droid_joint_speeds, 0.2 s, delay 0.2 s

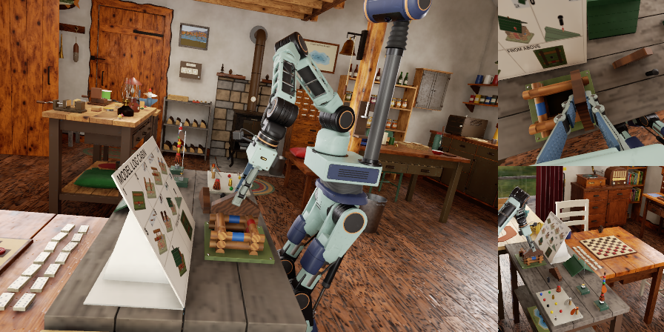R joints -22 49 44 96 -63 60 93, 434 381 125, 30 -14 -94, 1 -99 15, 22. Torso joints 411. Base. Camera 562 1354 457, -15 -96 -23, -98 12 14

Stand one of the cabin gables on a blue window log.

[0.20, -0.13, 0.02, 0.30, -0.10, -0.41, 0.17, 1.00, -0.001, 0.000, 0.000, 0.00]
